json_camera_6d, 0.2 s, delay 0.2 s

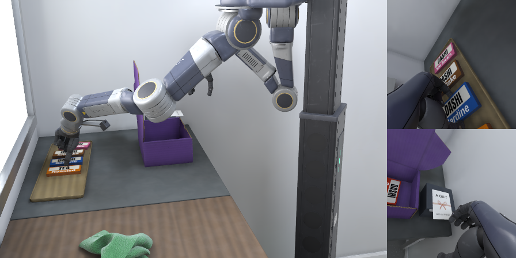R 25 -141 1838, 3 95 32, -94 -9 34, 60, tips 15 9 125, 21 84 126, 4 85 125, -12 85 122, -27 87 109. L -422 101 1615, -28 93 24, 20 30 -93, 31, tips 15 -15 124, 15 -77 125, 6 -44 72, -10 -40 64, -22 -40 58. Base. Camera 610, -3 -95 -31
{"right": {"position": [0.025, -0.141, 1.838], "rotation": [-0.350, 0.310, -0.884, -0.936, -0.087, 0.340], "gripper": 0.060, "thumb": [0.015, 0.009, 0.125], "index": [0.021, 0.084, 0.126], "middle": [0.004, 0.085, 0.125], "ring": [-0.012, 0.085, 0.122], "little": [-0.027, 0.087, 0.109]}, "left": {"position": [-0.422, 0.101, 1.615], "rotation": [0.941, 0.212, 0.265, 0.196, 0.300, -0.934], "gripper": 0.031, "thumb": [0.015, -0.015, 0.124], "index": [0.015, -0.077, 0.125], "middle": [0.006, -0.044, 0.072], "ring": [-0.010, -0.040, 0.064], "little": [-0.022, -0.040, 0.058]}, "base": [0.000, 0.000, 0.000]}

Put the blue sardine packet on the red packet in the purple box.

{"right": {"position": [0.024, -0.141, 1.838], "rotation": [-0.350, 0.310, -0.884, -0.936, -0.087, 0.340], "gripper": 0.060, "thumb": [0.015, 0.009, 0.124], "index": [0.021, 0.084, 0.126], "middle": [0.004, 0.084, 0.125], "ring": [-0.012, 0.085, 0.122], "little": [-0.028, 0.087, 0.109]}, "left": {"position": [-0.422, 0.094, 1.613], "rotation": [0.941, 0.212, 0.265, 0.196, 0.300, -0.934], "gripper": 0.015, "thumb": [0.016, -0.027, 0.123], "index": [0.016, -0.065, 0.124], "middle": [0.006, -0.044, 0.067], "ring": [-0.010, -0.040, 0.059], "little": [-0.021, -0.040, 0.055]}, "base": [0.000, 0.000, 0.000]}
